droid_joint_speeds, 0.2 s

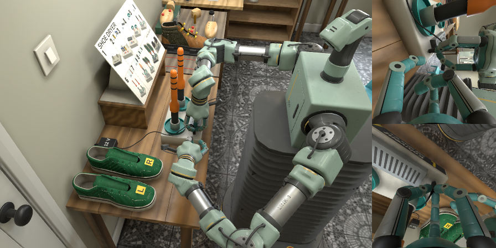R joints 83 13 -80 105 -142 125 133, 446 4 103, 7 0 -100, -6 100 0, 7, tips 0 -13 146, 8 4 145, -8 9 144. L joints 55 53 -66 108 -68 55 -62, 443 76 110, -3 -93 -37, 30 -36 88, 40, tips 0 -28 102, 25 -14 147, -24 -14 147. Torso joints 266. Base. Camera 369 772 951, 10 -67 -73, -99 -15 1

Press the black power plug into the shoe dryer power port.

[-0.02, 0.01, 0.00, 0.02, -0.01, 0.00, 0.01, 0.86, 0.000, 0.000, 0.000, 0.000, 0.000, 0.000, -0.005, -0.005, 0.003, 0.50, 0.28, -0.46, 0.48, -0.56, -0.35, 1.86, 0.71, 0.000, 0.000, 0.000, 0.000, 0.000, 0.000, 0.000, 0.000, 0.000, 0.001, 0.000, 0.000, 0.00]
